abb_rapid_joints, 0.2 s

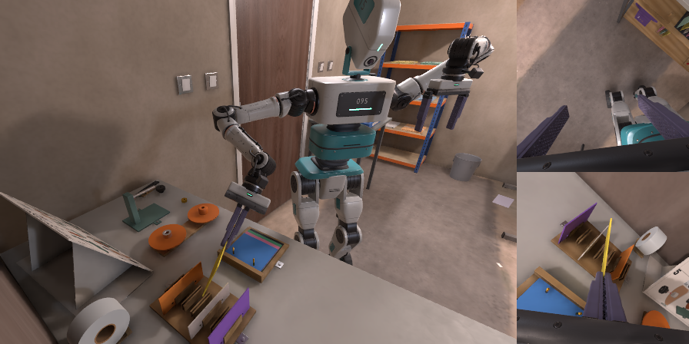R joints 46 81 -61 105 32 -67 -129, 507 -587 120, 50 -53 -69, -33 -85 42, 2. L joints -22 130 56 123 135 -89 60, 304 216 350, 0 0 -100, 0 -100 0, 128. Torso joints 382. Base. Camera 1025 -593 623, -87 17 -47, 19 98 0
T_ROB_R: MoveAbsJ [45.9,81.3,-61.3,104.7,32.1,-66.7,-129.2], vmax, fine, tool0;
T_ROB_R: g_MoveTo 2.2;
T_ROB_L: MoveAbsJ [-22.3,129.8,55.9,123.2,134.6,-89.4,59.9], vmax, fine, tool0;
T_ROB_L: g_MoveTo 128.0;
Set_torso [381.5];
Set_base [0.0,0.0,0.0];

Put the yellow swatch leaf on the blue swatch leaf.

T_ROB_R: MoveAbsJ [41.3,85.7,-64.8,112.4,19.5,-63.8,-127.3], vmax, fine, tool0;
T_ROB_R: g_MoveTo 0.3;
Set_base [0.1,0.0,0.0];
